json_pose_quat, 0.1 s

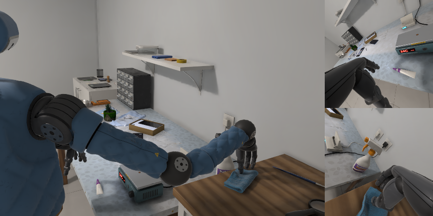R 481 -730 175, 0 -5 -100, 97 -23 1, 32, tips 17 23 123, 26 71 124, 6 71 125, -15 71 121. L 358 -58 125, 0 0 -100, -100 0 0, 96, tips 17 13 122, 29 -106 123, 6 -107 125, -18 -107 121. Camera -490 -667 692, 92 26 -30, 28 -96 3
{"right": {"position": [0.481, -0.730, 0.175], "rotation": [0.019, 0.783, 0.622, -0.017], "gripper": 0.032, "thumb": [0.017, 0.023, 0.123], "index": [0.026, 0.071, 0.124], "middle": [0.006, 0.071, 0.125], "ring": [-0.015, 0.071, 0.121]}, "left": {"position": [0.358, -0.058, 0.125], "rotation": [0.000, -0.707, 0.707, 0.001], "gripper": 0.096, "thumb": [0.017, 0.013, 0.122], "index": [0.029, -0.106, 0.123], "middle": [0.006, -0.107, 0.125], "ring": [-0.018, -0.107, 0.121]}}

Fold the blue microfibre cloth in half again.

{"right": {"position": [0.483, -0.732, 0.183], "rotation": [0.002, 0.782, 0.622, -0.032], "thumb": [0.017, 0.022, 0.123]}}
